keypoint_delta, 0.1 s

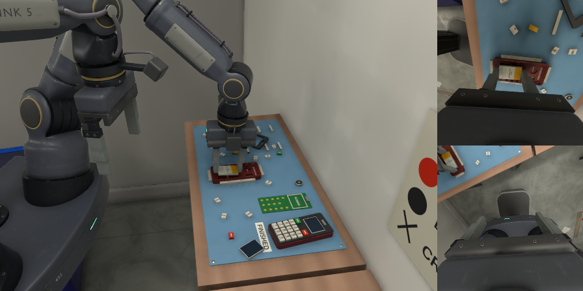R -176 316 470, 0 100 0, -17 0 -99, 110. L 9 506 650, -9 100 -1, 99 9 12, 48. Base. Camera 533, -2 56 83, 100 3 0

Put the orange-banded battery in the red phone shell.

R500500500 L500506500490499499510500502 B500500500
